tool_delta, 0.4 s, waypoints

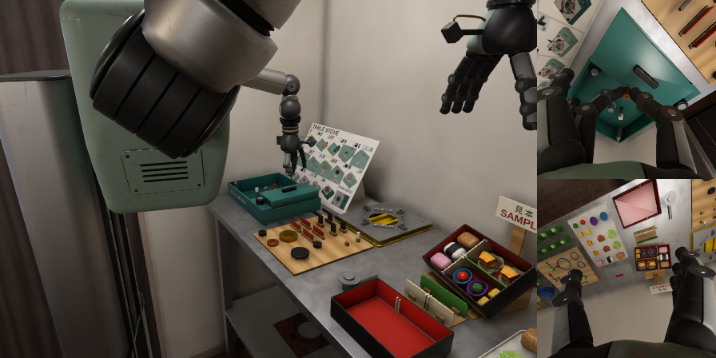R 348 98 558, 0 100 0, -20 0 98, 126, tips 0 -75 145, 23 74 147, 0 74 147, -23 74 147. L 75 426 1240, 2 100 4, -44 5 -90, 4, tips 0 12 144, 23 -77 145, 0 -9 146, -23 -78 145. Base. Camera 1432, -1 34 94, 100 3 0

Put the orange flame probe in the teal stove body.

R500500500 L419443534501498473496t500488495i500499500m500518491r500500500 B500500500
